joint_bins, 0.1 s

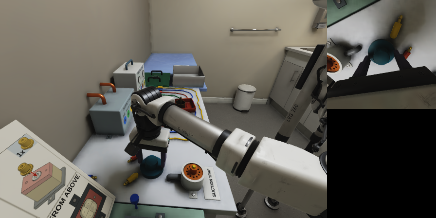R joints -37 89 87 95 90 93 -122, 768 -97 37, 0 0 -100, 90 -44 0, 67. Torso joints 583. Camera 805 233 438, -20 -83 -52, -97 24 -1

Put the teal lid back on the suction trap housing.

128 128 128 128 128 128 128 156 128
